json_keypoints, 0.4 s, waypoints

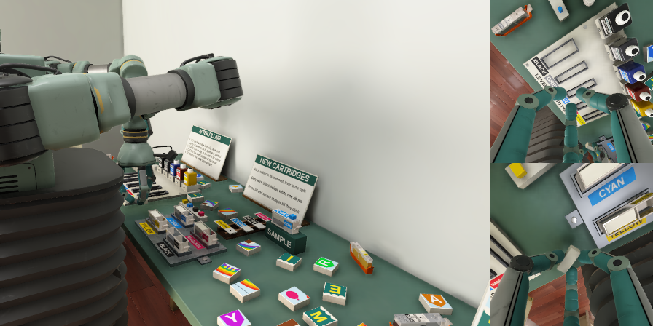R 316 115 49, 0 -5 -100, -88 -48 2, 21, tips 0 -20 146, 16 10 145, -15 9 145. L 395 383 129, 0 0 -100, 100 -2 0, 17, tips 0 16 147, 14 -8 147, -14 -9 146. Base. Camera 42 -746 390, 56 79 -26, 82 -56 5
{"right": {"points": [315.7, 121.3, 169.2, 333.8, 125.4, 48.9, 297.5, 105.5, 49.8], "thumb": [0.0, -19.9, 146.2], "index": [16.0, 10.0, 145.4], "middle": [-14.7, 9.0, 145.5]}, "left": {"points": [395.3, 383.3, 248.9, 413.9, 382.9, 129.0, 377.0, 383.4, 128.9], "thumb": [0.0, 16.5, 146.7], "index": [14.5, -8.3, 146.7], "middle": [-13.9, -8.5, 146.4]}, "base": [0.0, 0.0, 0.000]}

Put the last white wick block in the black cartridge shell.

{"right": {"points": [317.9, 93.3, 184.5, 329.1, 92.8, 64.3, 305.2, 81.5, 65.0], "thumb": [0.0, -17.2, 145.2], "index": [14.0, 7.0, 145.4], "middle": [-14.0, 7.9, 144.7]}, "left": {"points": [395.5, 383.4, 248.8, 414.2, 383.0, 128.8, 377.1, 383.6, 128.8], "thumb": [0.0, 16.2, 146.6], "index": [14.2, -8.6, 146.4], "middle": [-13.8, -8.6, 146.4]}}
